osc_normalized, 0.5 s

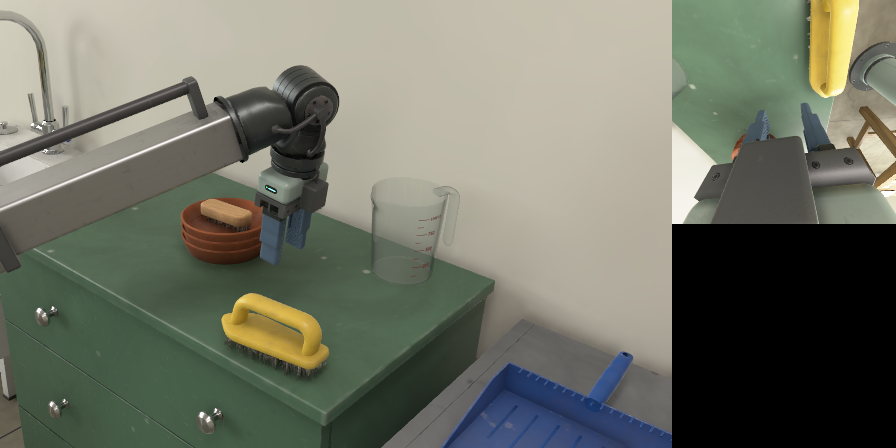R 913 357 122, -9 12 -99, -64 -76 -3, 47. Camera 847 -559 591, 13 89 -43, 99 -12 6

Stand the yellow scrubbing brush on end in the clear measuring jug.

[0.218, -0.632, 0.020, 0.091, 0.060, 0.001, 0.00]
